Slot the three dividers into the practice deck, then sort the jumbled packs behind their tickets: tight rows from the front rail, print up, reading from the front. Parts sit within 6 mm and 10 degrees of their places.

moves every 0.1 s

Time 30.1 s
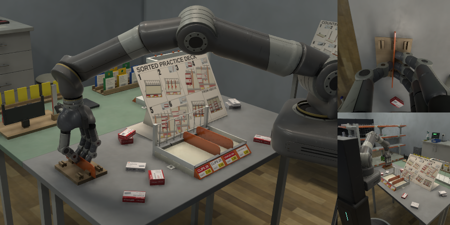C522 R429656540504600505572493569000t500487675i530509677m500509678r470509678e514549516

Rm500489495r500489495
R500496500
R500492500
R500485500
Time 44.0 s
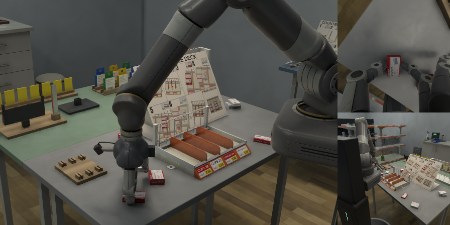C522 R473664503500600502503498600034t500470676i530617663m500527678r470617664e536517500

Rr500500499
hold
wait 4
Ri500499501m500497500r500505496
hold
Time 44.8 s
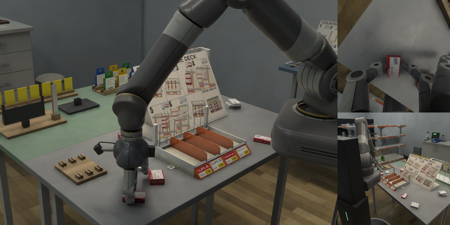C522 R473664503500600502503498600034t500470676i530619662m500527678r470613667e536517500

hold
R500491501
R502479502500501500500
R508464507500507500500
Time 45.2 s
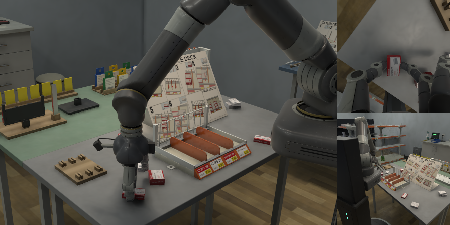C522 R473659503499600502504498600034t500470676i530618663m500527678r470614666e538515501

R517455515501515499500
R529462528502527499500
R539476537502537498500
R544490542502541497500
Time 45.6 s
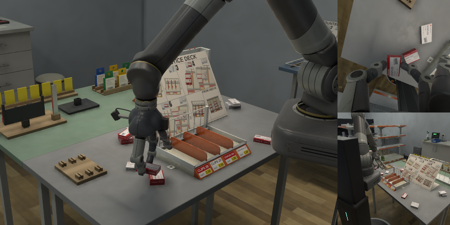C522 R483645512501600504534496594034t500470676i530618663m500527678r470614666e551502503

R546497545503543497500
R547500546503545496500
R547501546502545496500
R547501546501544496500
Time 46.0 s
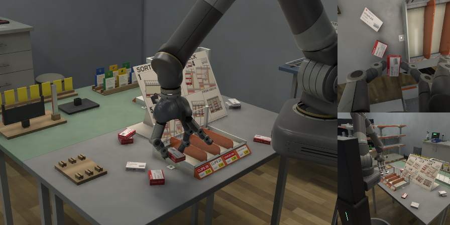C522 R505643534508600503588491546034t500470676i530618663m500527678r470614666e557498506

R547500546501545495500
R547500546500544495500
R547501546500544496500
R547500546499544496500
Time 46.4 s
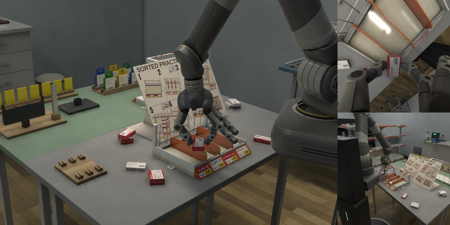C522 R523643552513599496598486488034t500470676i530618663m500527678r470614666e557497513

R545500545499542497500
R538501538499534497500
R531503530499524498500
R518504518500513499500
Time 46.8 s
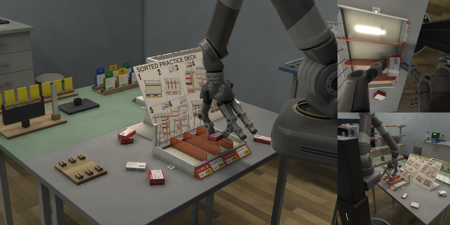C522 R543644571512598485572482434034t500470676i530618663m500527678r470614666e553498523

R508505508500505499500
R502504502
hold
hold
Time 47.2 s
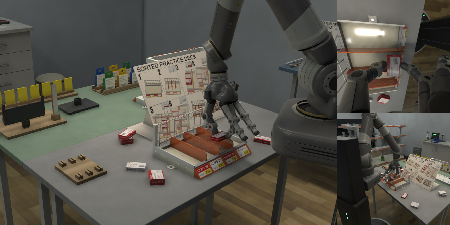C522 R545645573512598485569481430034t500470676i530618663m500527678r470614666e551499525

hold
R501500501500501500500
R502500501500501501500
R502503501
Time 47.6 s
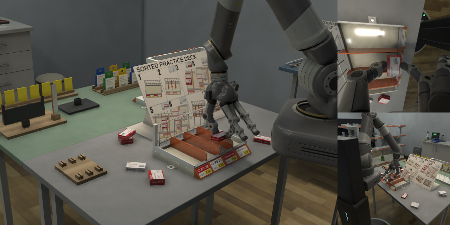C522 R545645574511598485569481430034t500470676i530618663m500527678r470614666e551499526

R501506500
R500512500
R500516500
R500518500
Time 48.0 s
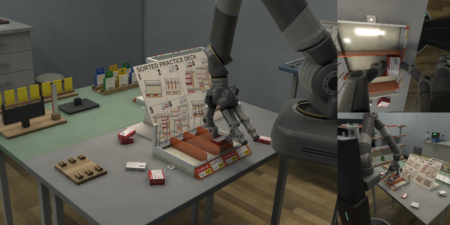C522 R546649574511598485569481430034t500470676i530618663m500527678r470614666e547502528

R500518500
R500514500
R500508500m500497499r500503498
R500503500t500501500m500499500r500501499
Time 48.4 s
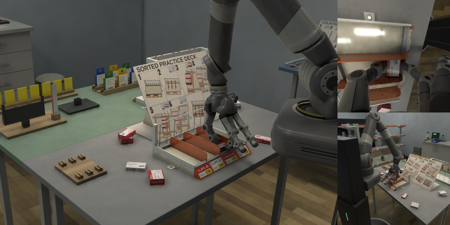C522 R546656574511598485569481430034t500470676i530618663m500527678r470614666e543506530

Rt500499500m500501500r500500499
Rt500498500m500502500r500499501
Rt500497500m500503500r500497502
Rr500497503
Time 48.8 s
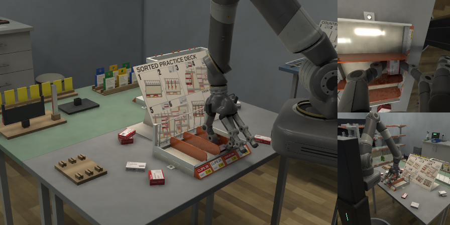C522 R546657574511598485569481430037t500468676i530618663m500529678r470615665e543506530

Ri500503497m500502500r500504497
Ri500505496r500506495
Rr500507495
R501500500r500505496
